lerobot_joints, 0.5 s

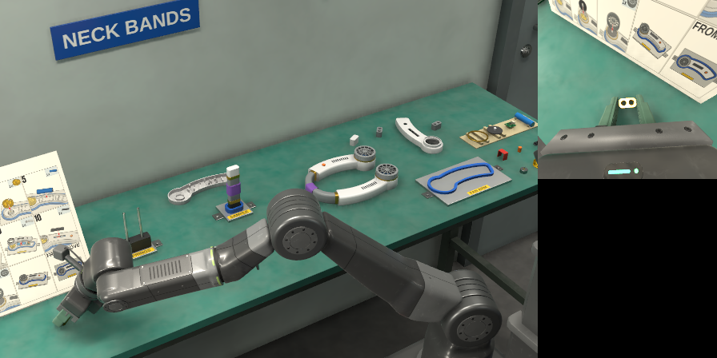R joints -66 61 41 -20 45 34, 499 705 819, 44 40 -80, 67 -74 0, 31. Torso joints 271. Base. Camera -733 936 1974, 71 -42 -57, -51 -86 0
{"j1.pos": -66.0, "j2.pos": 61.1, "j3.pos": 41.1, "j4.pos": -20.1, "j5.pos": 45.0, "j6.pos": 34.1, "grip.pos": 28, "t1.pos": 270.9, "forward.pos": 0.0, "left.pos": 0.0, "turn_left.pos": 0.0}

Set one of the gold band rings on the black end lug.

{"j1.pos": -65.7, "j2.pos": 54.6, "j3.pos": 45.5, "j4.pos": -23.7, "j5.pos": 49.7, "j6.pos": 41.5, "grip.pos": 0, "t1.pos": 270.9, "forward.pos": 0.0, "left.pos": 0.1, "turn_left.pos": 0.0}
